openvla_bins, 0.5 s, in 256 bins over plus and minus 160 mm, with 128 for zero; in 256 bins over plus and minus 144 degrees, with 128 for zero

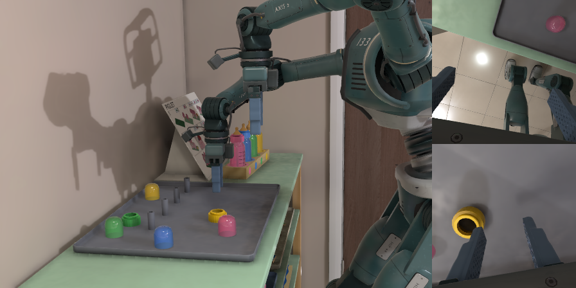R 4 112 1489, 2 98 19, 13 -19 97, 45. L 85 -42 1152, 3 98 18, 12 -19 98, 110. Base. Camera 468, -3 -98 -19

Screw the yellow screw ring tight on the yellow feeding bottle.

122 156 90 127 98 122 104 128 128 128 128 128 128 255 128 128 128
